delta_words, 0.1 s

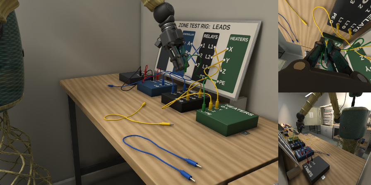R 168 182 937, 29 86 -43, 83 0 55, 11. Base. Camera 1230, 0 30 95, 100 0 0

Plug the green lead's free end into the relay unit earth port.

R right 1 down 38 away 18 tipnear 6 cw 5 tipright 3 close 10 B500500500
